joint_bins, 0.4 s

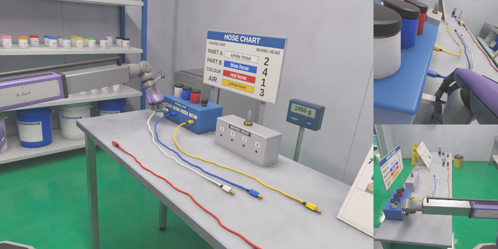R joints -26 94 277 -35 -91 116, 811 246 40, 29 12 -95, 9 -99 -10, 0, tips 13 39 103, 19 56 104, 7 33 70, -8 29 64, -17 31 57. Torso joints 498. Base. Camera 455 -1111 479, 32 89 -33, 95 -31 6

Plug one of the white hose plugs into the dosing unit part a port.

128 128 134 128 128 128 0 128 128 128 128 128 128 128 128 128 128 128 128 128 128 128 128 128 128 128
